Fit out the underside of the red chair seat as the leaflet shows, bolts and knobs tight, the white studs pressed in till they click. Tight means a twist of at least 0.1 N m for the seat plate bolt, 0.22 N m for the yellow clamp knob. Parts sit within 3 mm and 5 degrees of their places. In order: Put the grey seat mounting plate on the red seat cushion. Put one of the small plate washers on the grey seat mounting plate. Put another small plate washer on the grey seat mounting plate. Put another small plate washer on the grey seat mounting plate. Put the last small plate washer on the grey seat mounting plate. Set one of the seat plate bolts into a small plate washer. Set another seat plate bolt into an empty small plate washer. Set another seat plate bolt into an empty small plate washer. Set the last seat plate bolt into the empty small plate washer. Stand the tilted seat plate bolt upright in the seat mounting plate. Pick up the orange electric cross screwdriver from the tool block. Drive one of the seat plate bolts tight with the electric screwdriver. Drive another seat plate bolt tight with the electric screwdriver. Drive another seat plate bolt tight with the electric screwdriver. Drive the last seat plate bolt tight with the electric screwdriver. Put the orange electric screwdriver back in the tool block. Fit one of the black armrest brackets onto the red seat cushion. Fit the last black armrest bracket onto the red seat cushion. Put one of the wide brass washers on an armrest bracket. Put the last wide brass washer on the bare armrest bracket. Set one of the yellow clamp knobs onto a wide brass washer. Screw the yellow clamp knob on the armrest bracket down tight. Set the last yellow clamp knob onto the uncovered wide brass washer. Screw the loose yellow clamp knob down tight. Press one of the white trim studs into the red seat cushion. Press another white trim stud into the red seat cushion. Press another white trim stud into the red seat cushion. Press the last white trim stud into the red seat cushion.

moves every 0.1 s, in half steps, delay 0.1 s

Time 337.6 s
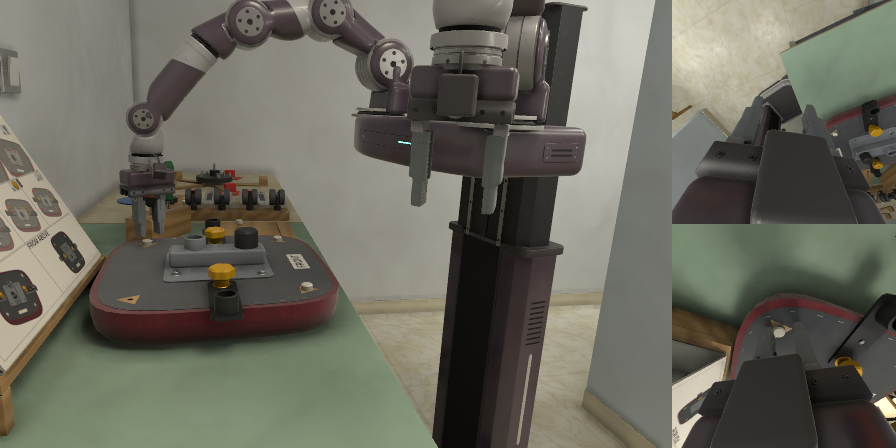C514 R406569504499600500570501571028e454462516 L528524372500600499407500537058e546411411

R532494607500502500500
R534504615
R535510620502502499500
R535510620502502499500
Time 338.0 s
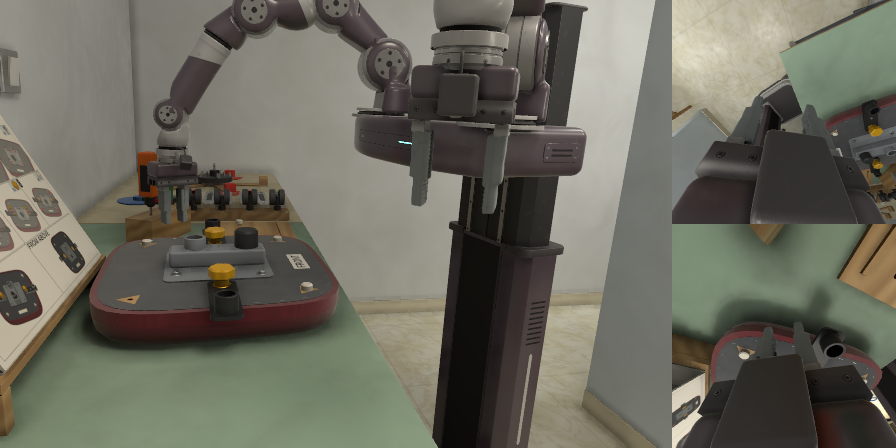C514 R413570527499600500571501570028e456456530 L528524372500600499407500537058e546411411

R535510620502502499500
R535510617500502500500
R536510619500502500500
R535508620502502499500
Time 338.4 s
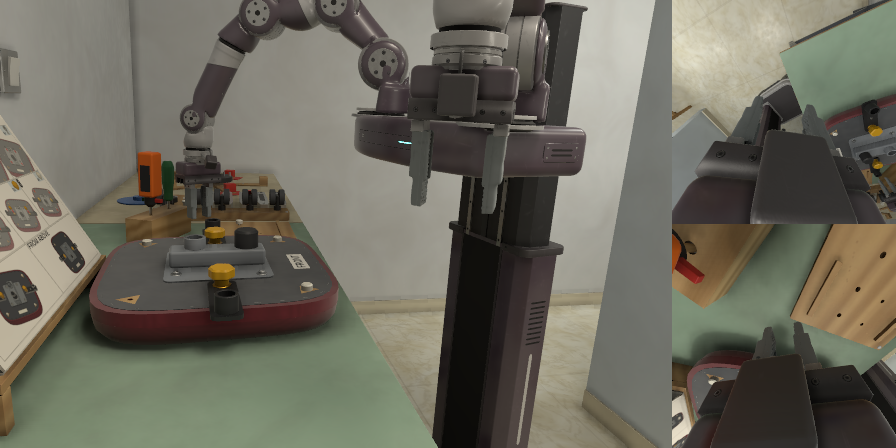C514 R420572553499600499572501569028e459455546 L528524372500600499407500537058e546411410

R534508618502502499500
R534510618502502499500
R535510617503502500500
R534508613503502500500
